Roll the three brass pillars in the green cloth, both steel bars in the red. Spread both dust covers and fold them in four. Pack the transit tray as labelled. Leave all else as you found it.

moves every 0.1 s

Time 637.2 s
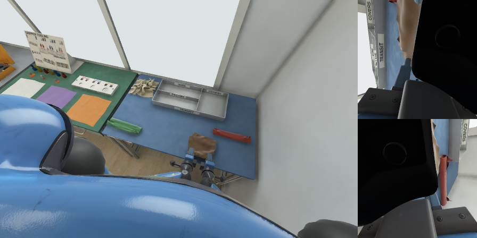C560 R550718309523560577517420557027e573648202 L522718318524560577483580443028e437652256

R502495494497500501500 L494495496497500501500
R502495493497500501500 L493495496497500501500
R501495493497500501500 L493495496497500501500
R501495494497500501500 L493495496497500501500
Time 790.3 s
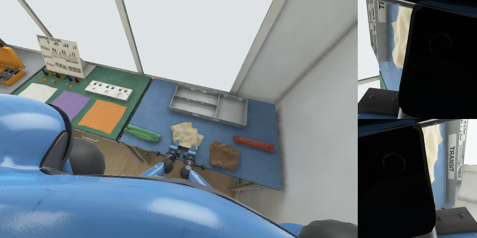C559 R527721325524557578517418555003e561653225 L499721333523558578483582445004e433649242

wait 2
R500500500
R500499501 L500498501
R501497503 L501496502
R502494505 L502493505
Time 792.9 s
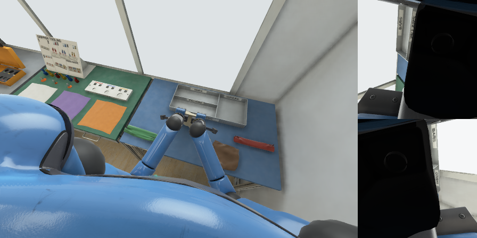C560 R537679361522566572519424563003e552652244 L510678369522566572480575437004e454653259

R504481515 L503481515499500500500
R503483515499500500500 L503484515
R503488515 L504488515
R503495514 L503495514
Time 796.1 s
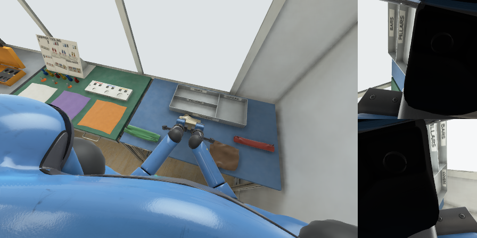C560 R537700356523560577517420557003e554653238 L510699364523560577482580443004e451653255

R498510486501500500500 L498511487
R498510486 L497510486
R498510486 L497510486501500499500
R497510486501500500500 L498510486
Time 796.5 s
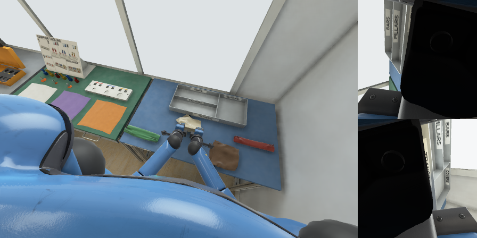C560 R536704350523559577517419556003e555653234 L509704358524559577483581444004e447653251

R497511486 L497510486
R497510486 L497509486
R497510485500500499500 L497510485
R498509485 L497510485501500500500
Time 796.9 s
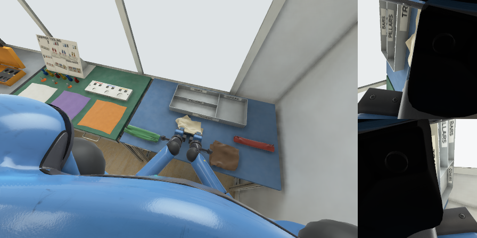C560 R535709343524558578517419556003e557653230 L508708352524558578483581444004e444652248

R498509486 L497510486
R497510486501500500500 L497510486
R497510486 L498509486
R497509486 L497509486
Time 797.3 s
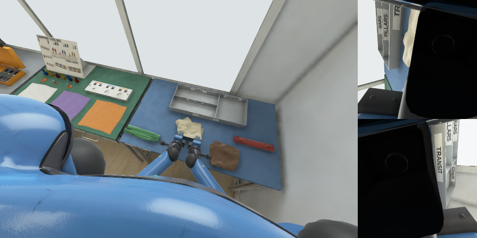C560 R534713337524557578517418555003e559653227 L507713345524558578483582445004e441651246

R497509486 L497509486
R497509487 L497509487501500500500
R498507488 L497508488
R498506489 L498506489
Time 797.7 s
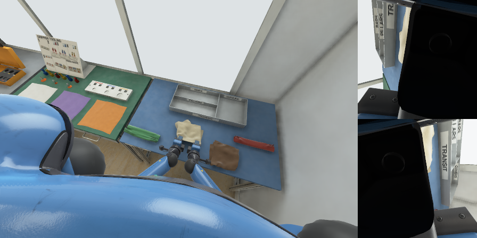C560 R532716332524557578517418555003e560653225 L505717340524557579483582445004e437651245

R498506490 L498505490
R498506491 L497506491
R497506491 L497506491
R497505491 L498505491
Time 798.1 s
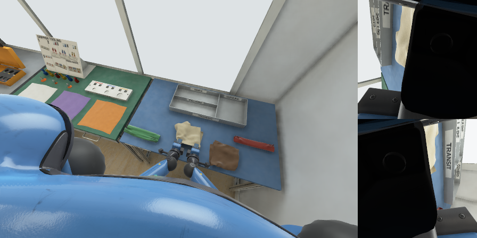C560 R531719328524558578517418555003e561653223 L504719336524557579483582445004e435650244

R498505491 L498505491
R499504492 L498505492
R499504493 L498504493
R499503495 L499502496
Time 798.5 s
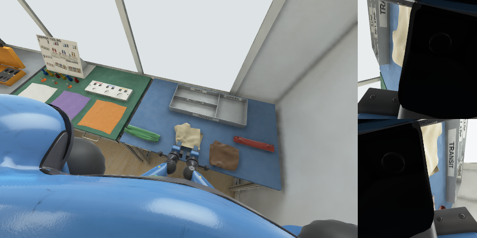C559 R531721324524557578517418555003e563653223 L504721333524557579483582445004e433650244

L499501498
L500501499
R500500500
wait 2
L500499500
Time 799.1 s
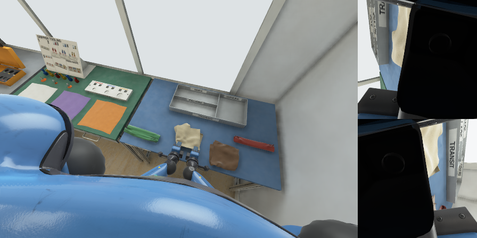C560 R531721324524558578517418555003e563653222 L504721332524557579483582445004e433650245

R500499500500500500506 L500499500500500500510
R500498501 L500498501499500500505
R500498501500500500512 L500497502499500500511
R500497502 L500497502
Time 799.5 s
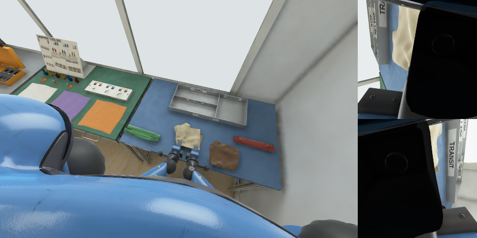C560 R531721324524558578517418555005e563653222 L504721333524558578483581445009e433649244

R501497502499500500516 L501497501500500500513
R501497502 L501497502
R501497502500500500507 L501497502500500500520
R500497501 L501497502499500500500
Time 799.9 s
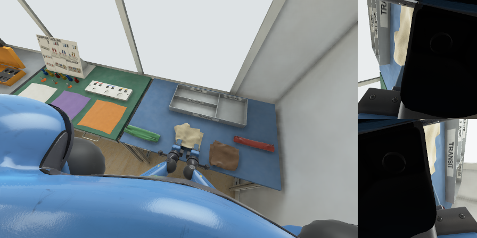C560 R531719325524558578517419556028e563653222 L504719333524558578483581444028e433650244

R500498501
R500499501499500501500 L500498501
R500499501
R500498500
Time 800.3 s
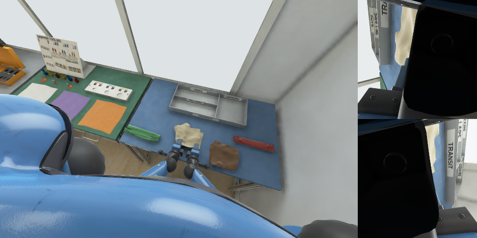C560 R531719326523559577518419556028e563653222 L504719334524559577483581444028e433650244

R500498498 L499499498
R500497496499500500500 L498497496499500501500
R500496494 L498495495498500501500
R500495492498500500500 L497494494498500500500
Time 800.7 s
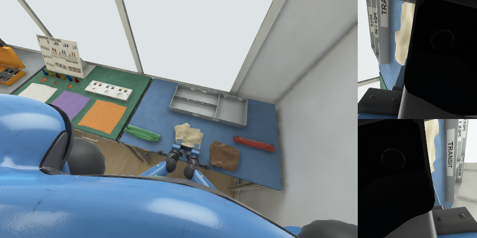C560 R531718324523560577518420557028e564653221 L503718332523560576482580442028e432649243

R501494491498500501500 L496494493498500500500
R501493491498500501500 L496494492498500501500
R501493492498500500500 L497493492498500501500
R501493492497500501500 L496493493497500501500
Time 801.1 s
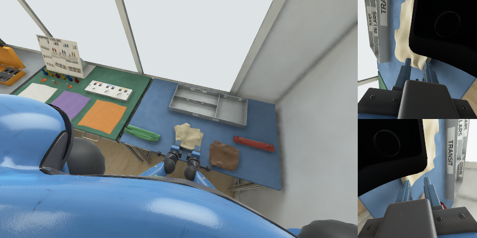C559 R531715320523563575518422560028e566652218 L502715329522563575482578440028e429648241

R503493492496500501507 L496493495496500501508
R507491493494500502500 L496491497494499502500
R511489494492500503515 L497489498492500502516
R514489494491500503500 L497488499491500503500
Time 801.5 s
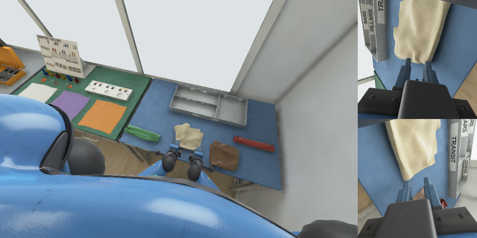C560 R534711317521570569520428567028e568652214 L500711327521570569480572433028e428647239

R515488494490500503523 L497488500491500503523
R515487494490500503500 L497487500490500503500
R514487494490500503509 L497487500490500503509
R514488494490500502500 L497488499490500503500
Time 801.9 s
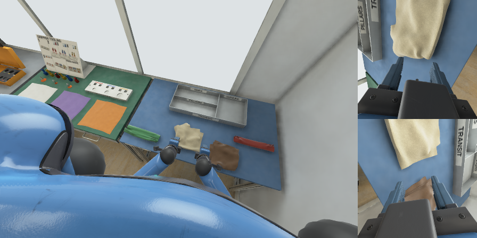C559 R541705314517580557523440577060e567651210 L499705327517580557477560423060e431648238

R513489495491500502500 L497489499491500503500
R510491497494500502500 L498492500493500502500
R506494498496500501500 L499495500495500501500
L499497500498500501500
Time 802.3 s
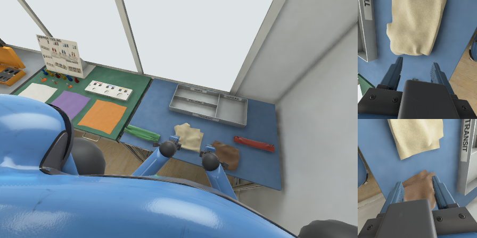C560 R545702312514586549525449583060e565651209 L498702327515586548475550417060e435649239

hold
R500500500
hold
hold
R502500499499501500500 L502501503498500501500
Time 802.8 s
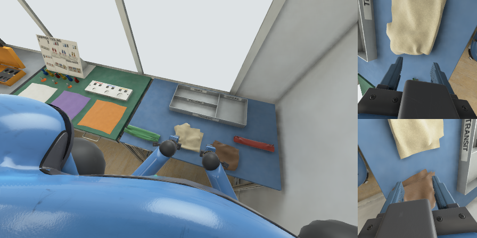C559 R545702312514586548525450583060e565651209 L498701327514587548475550417060e435649239

R504501499 L503502507495500501508
R507501498499500501500 L505503511492500502500
R510502496498500501500 L508504516489500504515
R511502496498500501500 L510504519486500505500
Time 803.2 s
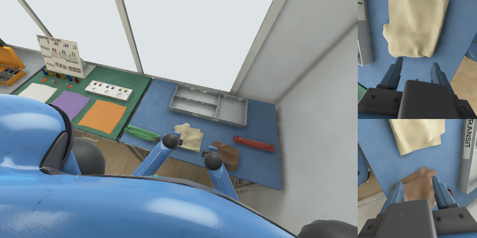C559 R548702312514588546526452584060e564651208 L500703332511592538473539412066e444652247

R512502496497500501500 L510504520485500505516
R513501496497500501500 L510503520485500504500
R512501496498500500500 L510503519485500504508
R511501495498500500500 L509502518486500505500
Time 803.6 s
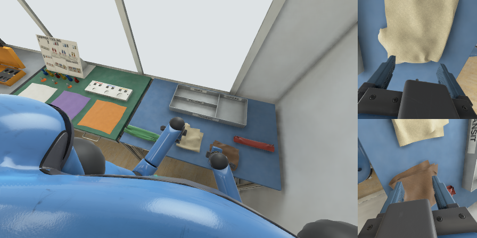C560 R553703310513589543526455586060e562650206 L504705340505599516471516406090e457653265

R510501496498500501500 L508502517487500504500
R508501497 L507501512490500503500
R505501498499500500500 L504500507494500502500
L501499503
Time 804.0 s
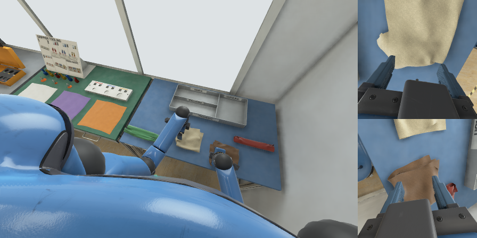C560 R557703308512590541526457587060e560650205 L507705346500600500471500404090e465651277

L500499501
hold
hold
L497501502
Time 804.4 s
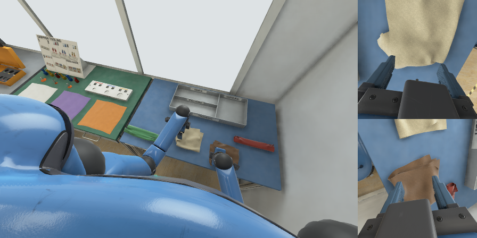C559 R557703308512591541526458587060e561650205 L507705346500600500471500404090e465651278

L493503504500500500483
L486505508
L480505511500500500470
L477506513
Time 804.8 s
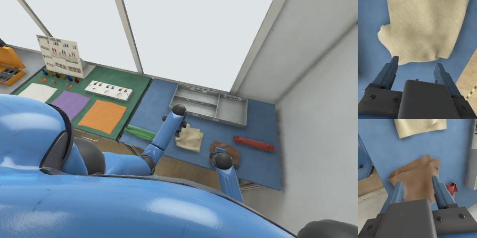C560 R557703308512591541526458587060e560650205 L501707349500600500471500404069e464651279

L476507513500500500477
L476506513
L477506513500500500488
L479508512
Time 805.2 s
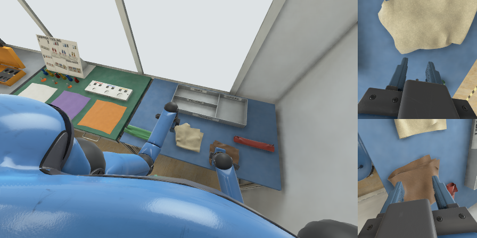C560 R557703308512591541526458587060e561650205 L491710355500600499471500404034e462651281

L483509510
L489512507501500501500
L494515503
L498516501
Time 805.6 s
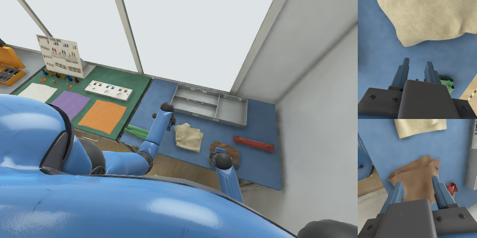C560 R557703308512591541526458587060e561650205 L486716358500600500471500404035e461650282

L500516500
L501515499
L502514499
L504509499
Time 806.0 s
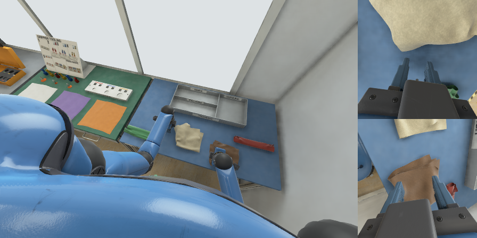C560 R557703308512591541526458587060e561650205 L486722358500600500471500404035e462650283

L507504498
L509502498
L509500498
L509499498
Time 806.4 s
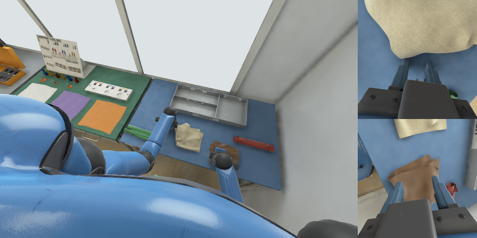C560 R557703308512591541526458587060e561650205 L489724357500600500471500404035e463650284

L510500498
L510500498
L509500497
L509500497
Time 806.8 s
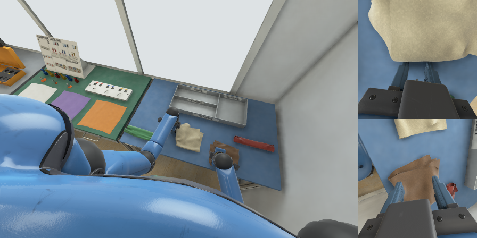C560 R557703308512591541526458587060e561650205 L494724357500600500471500404035e464650284

L510500497
L510499498
L509500498
L509500497
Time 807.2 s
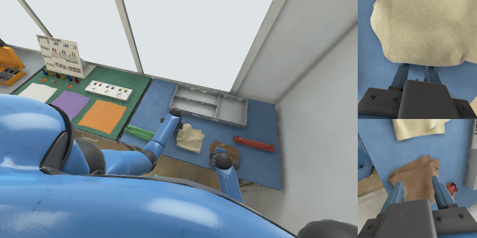C560 R557703308512591541526458587060e561650205 L498724356499600500471500404035e465650284

L508499498
L505498499
L501497500
L498495500
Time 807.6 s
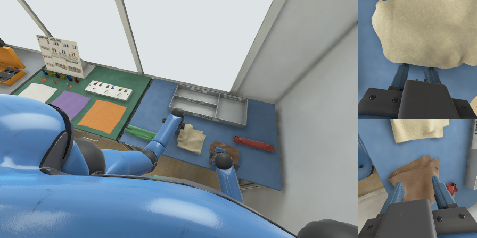C560 R557703308512591541526458587060e561650205 L500723355499600500471500404035e466649284

L496492500500500500515
L497487498
L499482497500500500529
L501480496
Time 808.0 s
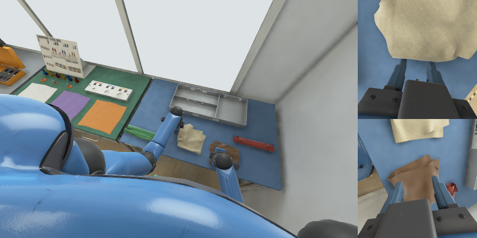C560 R557703308512591541526458587060e561650205 L499718354500600500471500404051e465650282

L502479496500500500529
L502480496
L501482496
L501486497
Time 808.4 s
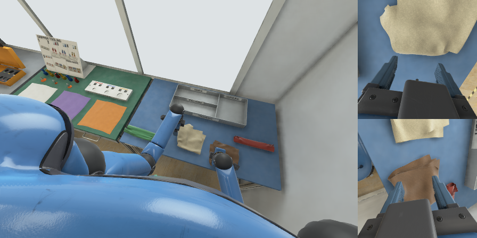C560 R557703308512591541526458587060e561650205 L500709353500600501471500404080e464651281

L500491498
L500496499
hold
hold
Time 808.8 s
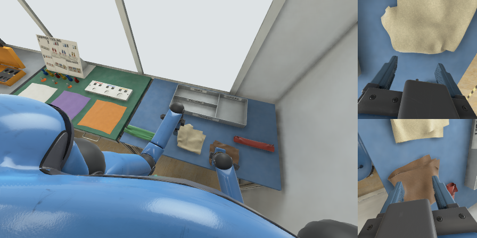C560 R557703308512591541526458587060e561650205 L500707352500600500471500404080e464651280

L500500501500497500500
L500500501500494500500
L500501501500490500500
L500502501500486500494
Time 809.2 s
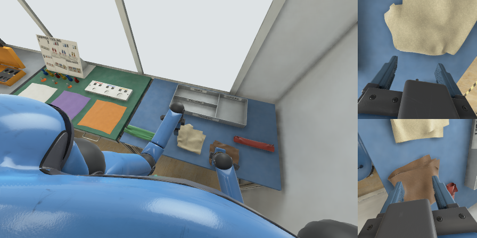C560 R557703308512591541526458587060e561650205 L500707353500600500482500402080e464651281

L500502501500484500500
L500502501500483500500
L501502501500483500500
L501502501500483499495
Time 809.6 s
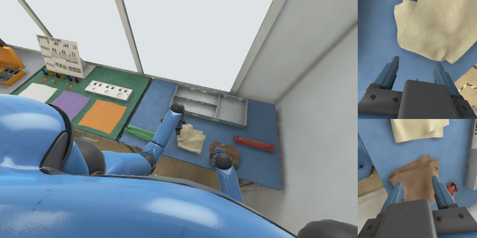C560 R557703308512591541526458587060e561650205 L500708353500600500508500400069e465650281

L500502501500483499500
L500503501500482500500
L500503501500482500500
L500502501500483500495
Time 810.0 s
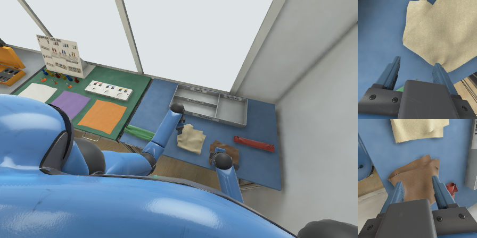C560 R557703308512591541526458587060e561650205 L500709354500600500535500406064e465650282

L500502502500483500500
L501502502500483500500
L501502501500483500500
L501502501500483500495
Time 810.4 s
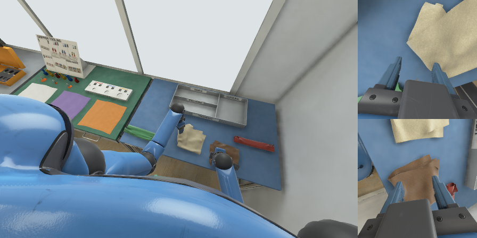C560 R557703308512591541526458587060e561650205 L500710354500600500558500419059e465650282

L500502501500483500500
L500502502500483500500
L500502502500483500500
L500502501500483500495
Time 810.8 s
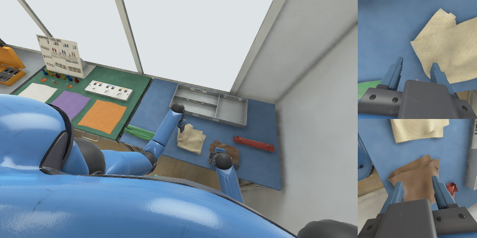C560 R557703308512591541526458587060e561650205 L501711355500600500577500437054e465650283

L500502501500483500500
L501502501500483500500
L501502501500483500500
L500502501500483500492
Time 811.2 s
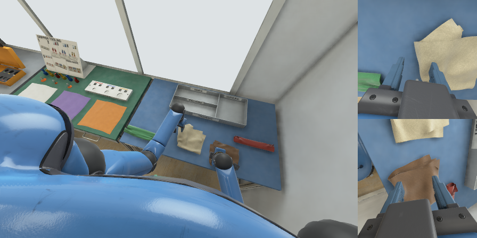C560 R557703308512591541526458587060e561650205 L501712355499600500591500459048e466650284

L500502501500483500500
L500503501500483500500
L500503502500483499500
L500502501500485499500
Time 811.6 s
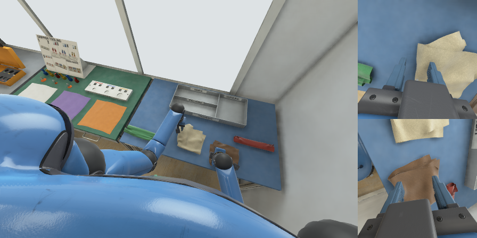C560 R557703308512591541526458587060e561650205 L501714356500600500599500484046e466649284

L500501501500489500500
L501500500500493500500
L501500500500496500500
hold
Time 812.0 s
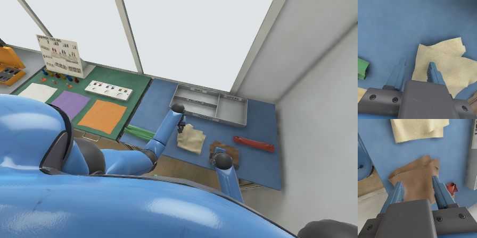C560 R557703308512591541526458587060e561650205 L501714356500600500600500494046e466649285

hold
hold
L500501501
L501503501500501500494
L503507502
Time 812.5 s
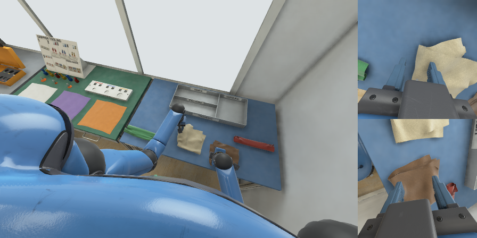C560 R557703308512591541526458587060e561650205 L501715357500600500600500493046e466649285

L504509503
L503510503
L502510502
L501510501
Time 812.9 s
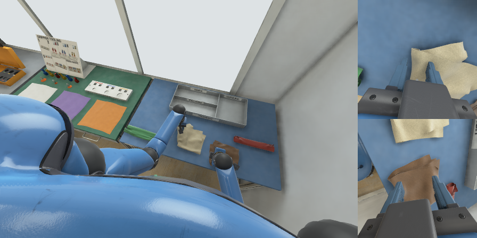C560 R557703308512591541526458587060e561650205 L503720358500600500600500493040e467648287

L501509500
L500508500
L500508500
L499508499
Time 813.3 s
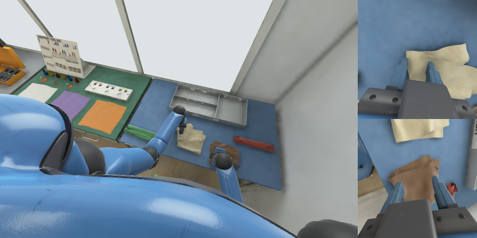C559 R557703308512590541526457587060e561650206 L503722359501600500600499493040e468648288

L499508499
hold
hold
L499501499
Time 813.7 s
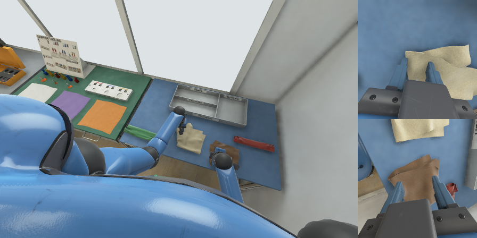C559 R557703308512591541526458587060e561650205 L503724358500600500600500493040e468648288

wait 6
L499502500
hold
hold
hold
hold
L500501499500499501494
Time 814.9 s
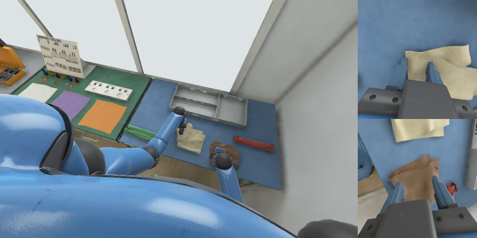C559 R557703308512591541526458587060e561650205 L503724358501600500600499493040e468648288

L501501499
L502502500500500501490
L503502500500500500490
L503501499500500500490
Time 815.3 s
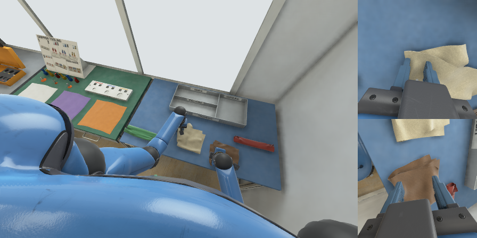C559 R557703308512591541526458587060e561650205 L504724358500600500600500493030e468648288

L503501499500500501492
L503502499500500501490
L503502499499500500490
L504502499499500500492
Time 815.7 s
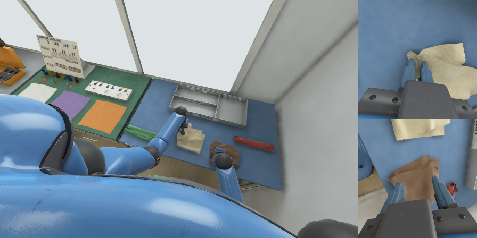C559 R557703308512591541526458587060e561650205 L505724358500600500600500493013e469648289

L505502499500500500493
L506501499
hold
L502502499
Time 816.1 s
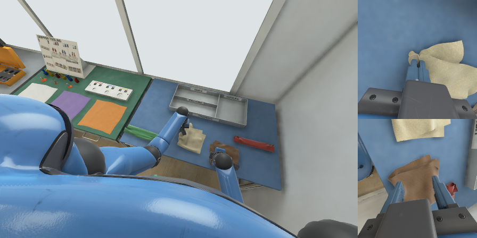C559 R557703308512591541526458587060e561650205 L507724358500600500600500493004e470647289

hold
L500501499
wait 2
L500500500
L500499499
